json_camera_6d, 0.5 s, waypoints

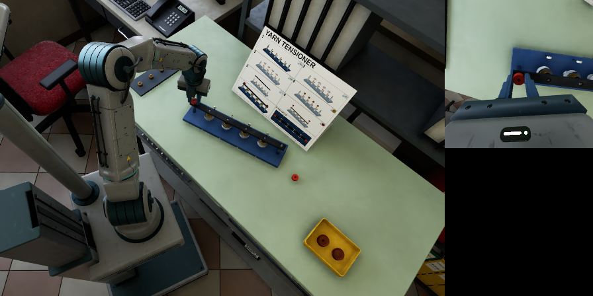R -110 -187 1147, -8 45 89, 96 27 -5, 24. Base. Camera 1040, 7 -45 -89
{"arm": {"position": [-0.110, -0.187, 1.147], "rotation": [0.262, -0.851, 0.456, 0.962, 0.269, -0.051], "gripper": 0.024}, "base": [0.000, 0.000, 0.000]}

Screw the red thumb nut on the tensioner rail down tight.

{"arm": {"position": [-0.109, -0.187, 1.148], "rotation": [0.533, -0.735, 0.418, 0.842, 0.507, -0.183], "gripper": 0.039}, "base": [0.000, 0.000, 0.000]}
